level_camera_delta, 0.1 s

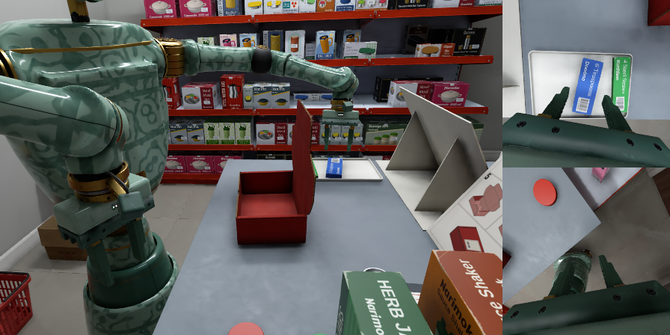R -196 304 346, 0 100 0, -53 0 -85, 46. L 275 367 951, -7 97 -22, -96 0 28, 61. Base. Camera 1301, -1 41 91, 100 3 0

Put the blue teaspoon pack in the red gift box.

R500500500 L500504500500500500500 B500500500
